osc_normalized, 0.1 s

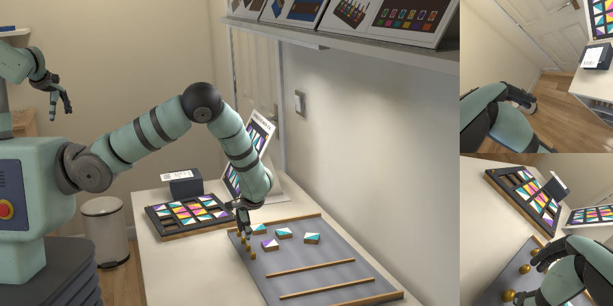R 283 -528 60, 0 1 -100, 88 48 0, 41, tips 13 13 105, 18 66 105, 4 66 105. L 402 54 379, 0 0 -100, -100 0 0, 81, tips 13 10 103, 18 -89 104, 3 -90 105. Base. Camera -1067 -868 717, 92 25 -29, 24 -97 -8

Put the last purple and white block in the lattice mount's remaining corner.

[0.006, -0.109, -0.013, 0.000, 0.000, 0.000, -0.01, 0.000, 0.000, 0.000, 0.000, 0.000, 0.000, 0.000, 0.000, 0.000, 0.000, 0.000, 0.000, 0.000, 0.000, 0.000, -1.00, 0.000, 0.000, 0.000, 0.000, 0.000, 0.000, 0.000, 0.000, 0.000, 0.000, 0.000, 0.000]
